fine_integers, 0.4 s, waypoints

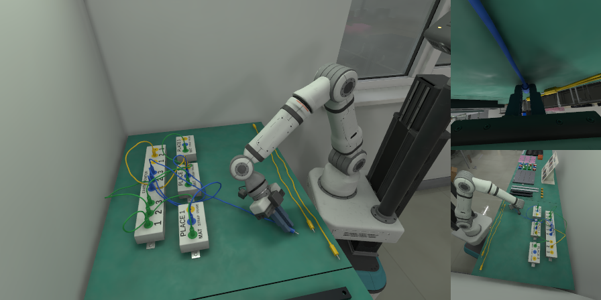R 340 359 818, -65 37 -67, -50 -87 1, 12. Base. Camera 471 822 1424, 9 -81 -59, -99 -10 -1
34017,35920,81767,-26012,7026,11645,1156,0,0,0

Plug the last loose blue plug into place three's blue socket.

40122,30891,93460,-27531,5537,8672,0,0,0,0
